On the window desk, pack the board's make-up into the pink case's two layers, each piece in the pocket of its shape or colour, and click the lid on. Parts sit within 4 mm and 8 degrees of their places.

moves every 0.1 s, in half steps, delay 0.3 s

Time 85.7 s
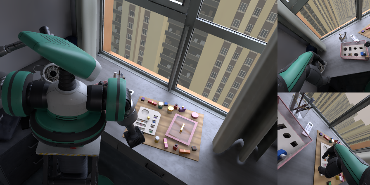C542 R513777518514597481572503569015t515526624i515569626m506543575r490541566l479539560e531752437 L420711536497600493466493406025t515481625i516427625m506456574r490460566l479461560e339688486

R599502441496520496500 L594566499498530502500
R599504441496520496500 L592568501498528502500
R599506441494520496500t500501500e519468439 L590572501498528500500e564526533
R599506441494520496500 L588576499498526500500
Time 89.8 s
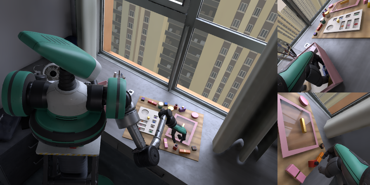C542 R597791467506593463599500517014t515527624i515569626m506543575r490541566l479539560e539736402 L481799535491599491416488447019t515477625i515429626m506456574r490460566l479461560e389724497

Lt500497499i500503499
Lt501493498i501507498m500500498r500499498l500500498
Lt501491498m500500497r500500497l501500497
Lt501491498i501507498m500500497r500500497
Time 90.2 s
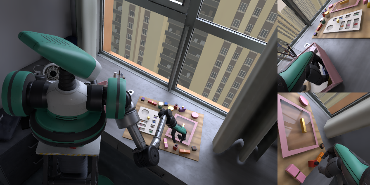C542 R597791467506593463599500517014t515527624i515569626m506543575r490541566l479539560e539736402 L481799535491599491416488447018t515476625i515432626m506456574r490460566l479461560e389724497

Lm500500497r500500497l501499497
Lm500500497r500500497
L500498500m500500497r500500497l500500498
Lm500500497r500500497l500500498
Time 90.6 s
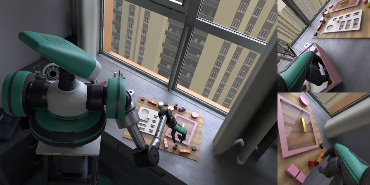C542 R597791467506593463599500517014t515527624i515569626m506543575r490541566l479539560e539736402 L481799535491599491416488447016t515475624i515432625m506456571r490460562l479460557e389724497

hold
Li501508499m500500497r500499498l500499498
hold
L498494502
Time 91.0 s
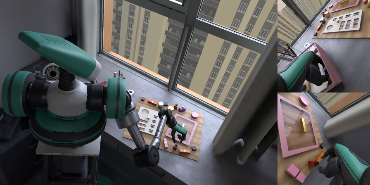C542 R597791467506593463599500517014t515527624i515569626m506543575r490541566l479539560e539736402 L481799535491599491416488447016t515474624i515432625m506456567r490460559l479460554e389724497

L498482502m500499499r500498499
L496478504496500498500
L496482506490498493500
L496492506487498489500
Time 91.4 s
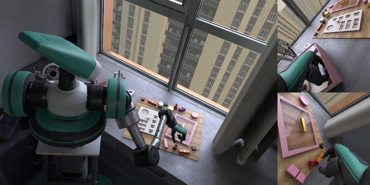C542 R597791467506593463599500517014t515527624i515569626m506543575r490541566l479539560e539736402 L481797536491599491416488447016t515474624i515431626m506456565r490459558l478459553e389724497

L498496506481498486500
L496498506477498482500
L493498508475496480500
L493500508475496480500
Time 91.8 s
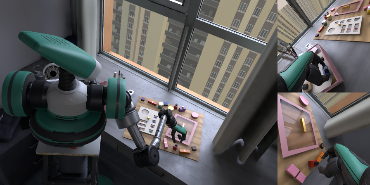C542 R597791467506593463599500517014t515527624i515569626m506543575r490541566l479539560e539736402 L480795536498598482416489447016t515474624i515431626m506455565r490458557l478459553e387724497

L493502508473496480500
L495502508474496478500
L493502508474496478500
L496502506473498480500
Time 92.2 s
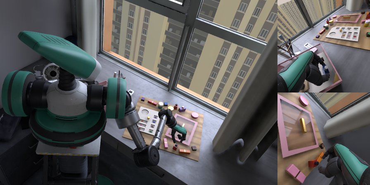C542 R597791467506593463599500517014t515527624i515569626m506543575r490541566l479539560e539736402 L480795537512593466416491447016t515474624i515431626m506455565r490458557l478459553e387727495

L496502506475498482500
L496502504479498484500
L496500504485496489500
L498500502489498491500
